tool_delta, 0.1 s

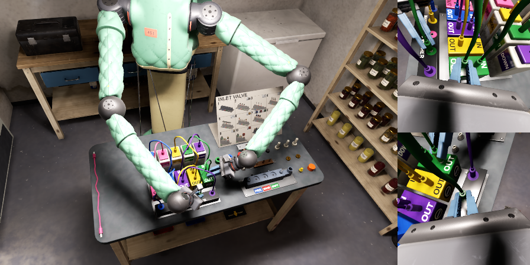R 91 1143 585, 47 70 53, 74 1 -67, 13. L 140 1117 691, -80 59 -5, -5 1 100, 13. Base. Camera 1210, 6 76 65, 100 -8 0

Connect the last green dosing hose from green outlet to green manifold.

R492500508499499500487 L494500505500500500487 B500500500
